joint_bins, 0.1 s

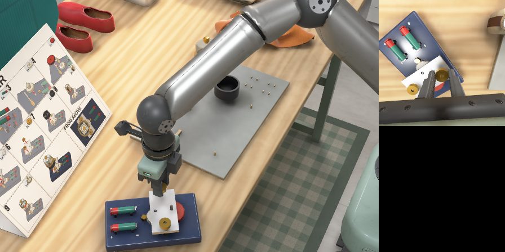R joints -4 48 45 89 -38 60 -126, 519 321 91, 0 0 -100, 11 -99 0, 24. Torso joints 514. Base. Camera 121 909 1027, 33 -60 -73, -87 -49 0

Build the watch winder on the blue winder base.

128 128 128 128 128 128 128 1 128 128 128 128
